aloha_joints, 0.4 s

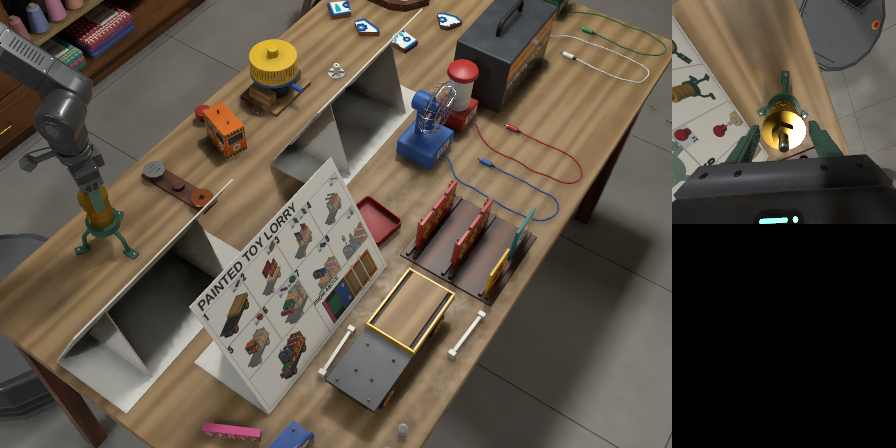R joints 16 34 94 0 51 -45, 475 -190 168, 0 0 -100, -48 88 0, 69. Torso joints 494. Base. Camera 887 -1203 1379, 6 59 -80, 100 -9 0
[0.288, 0.602, 1.647, 0.005, 0.893, -0.792, 0.63, 0.494, 0.000, 0.000, 0.000]

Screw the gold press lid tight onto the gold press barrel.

[0.286, 0.604, 1.644, 0.002, 0.899, -1.752, 0.63, 0.494, 0.000, 0.000, 0.000]
